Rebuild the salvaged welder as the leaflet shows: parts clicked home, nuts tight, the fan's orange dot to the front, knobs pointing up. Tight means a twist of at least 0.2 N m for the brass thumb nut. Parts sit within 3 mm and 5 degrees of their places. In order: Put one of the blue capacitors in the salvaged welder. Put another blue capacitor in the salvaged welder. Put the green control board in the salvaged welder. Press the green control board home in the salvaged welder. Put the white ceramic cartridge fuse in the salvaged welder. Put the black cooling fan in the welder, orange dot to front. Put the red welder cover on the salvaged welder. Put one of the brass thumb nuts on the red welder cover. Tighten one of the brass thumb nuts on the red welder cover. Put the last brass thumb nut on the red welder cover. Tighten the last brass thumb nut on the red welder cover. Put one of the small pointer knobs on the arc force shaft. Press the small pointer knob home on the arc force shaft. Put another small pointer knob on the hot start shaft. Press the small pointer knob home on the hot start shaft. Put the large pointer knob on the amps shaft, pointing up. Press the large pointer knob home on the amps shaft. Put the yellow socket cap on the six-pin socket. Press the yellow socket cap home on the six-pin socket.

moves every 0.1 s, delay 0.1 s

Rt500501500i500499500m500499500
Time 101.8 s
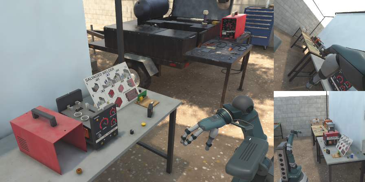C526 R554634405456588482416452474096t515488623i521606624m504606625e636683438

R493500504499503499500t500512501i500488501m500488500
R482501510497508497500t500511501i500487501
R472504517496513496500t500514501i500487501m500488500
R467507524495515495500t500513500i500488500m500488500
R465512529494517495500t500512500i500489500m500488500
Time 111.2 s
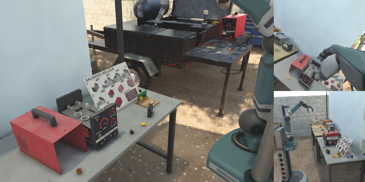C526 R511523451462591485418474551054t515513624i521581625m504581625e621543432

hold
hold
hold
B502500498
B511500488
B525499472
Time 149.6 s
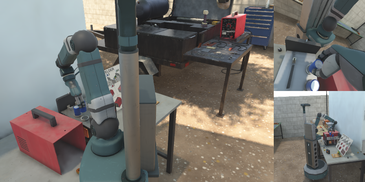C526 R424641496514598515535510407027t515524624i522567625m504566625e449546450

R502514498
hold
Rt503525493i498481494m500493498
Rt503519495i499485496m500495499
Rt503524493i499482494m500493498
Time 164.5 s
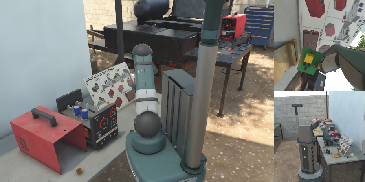C526 R505671602553548570421498561000t518543623i521553626m505551625e505572496

R474488483496496500500i497470482
R462483475495494501500
R456481471494493501500
R453480469494492501500
R452479468494491501500
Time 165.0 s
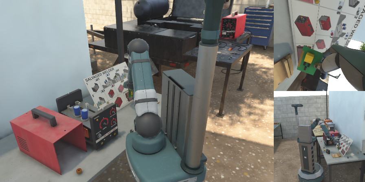C526 R488663591545554571415501553000t518543623i521552626m506550625e500564487

R451479468494491500500
R451480468493491500500
R450480469493491500500
R451480469493490500500
R451479467494490499500
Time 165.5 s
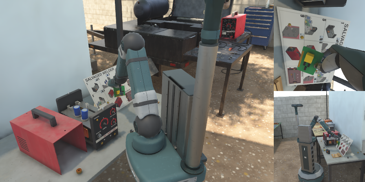C526 R463653574533563571408506538000t518543623i521552626m506550625e495554472

R453479466494490499500
R456479464493491499500
R459479462493491499500t501538476
R463478458493491499500
R467478454493491498500
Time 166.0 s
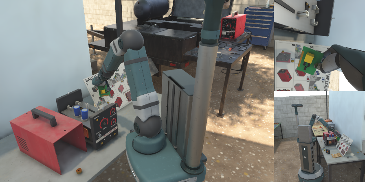C526 R441642556523570568403512520000t518543623i521552626m506550625e494548458

R471477452493491498500
R472477450493491497500
R472477449493490497500
R472477448494490497500
R472477448494490497500
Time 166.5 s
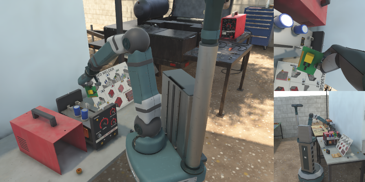C526 R428632533516576563402518504000t518543623i521552626m506550625e499544443

R473477448494489496500
R475479448493489495500
R478483447493490495500t500538476m499488493
R484488444494490495500
R489492442494489495500
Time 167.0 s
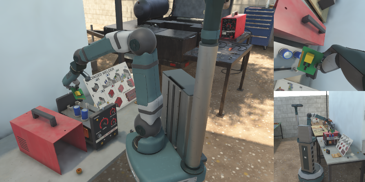C526 R414621503510582556405525481000t518543623i521552626m506550625e504542435

R494497440494489494500
R498501439494489493500
R501503438494489492500
R502504437495488492500
R503505438495488492500
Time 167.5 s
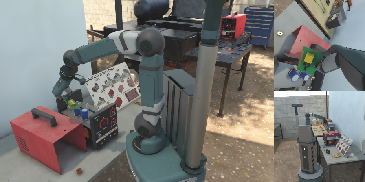C526 R414620473510586551414533460000t518543623i521552626m506550625e511542430

R505505440496488492500
R509505442497488492500
R514505444497488491500
R520505446498488490500t499537476i496470482
R525505447498488490500
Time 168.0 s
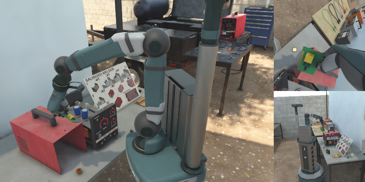C526 R419623444512587548431542441000t517543623i521552626m506550625e516542430

R530506448499488490500
R534506448499487490500
R533505451500486490500t499537477i496471483
R530505455501486490500
R524505463501488492500
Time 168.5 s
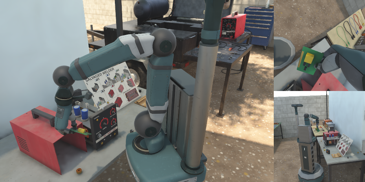C526 R436626420515585551456552427000t517543623i522552626m506550625e521543433

R519504472501491494500
R511502483501495497500
hold
R501500498t498535479i496472484m499489494
Rt496529484i497476487m499492495
